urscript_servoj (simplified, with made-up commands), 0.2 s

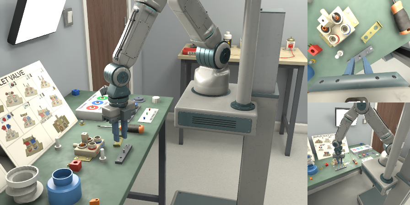R joints -59 37 -4 113 6 31 79, 323 385 72, -1 0 -100, -48 -88 0, 24. Torso joints 546. Base. Camera -77 1350 603, 26 -90 -36, -96 -28 0
servoj([-1.0297, 0.6435, -0.0766, 1.9705, 0.1002, 0.5361, 1.3840])
rq_move(199)
set_torso([0.546])
set_base([0.000, 0.000, 0.0000])

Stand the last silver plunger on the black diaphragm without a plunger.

servoj([-1.0958, 0.6579, -0.1378, 1.9857, 0.1832, 0.5143, 1.5833])
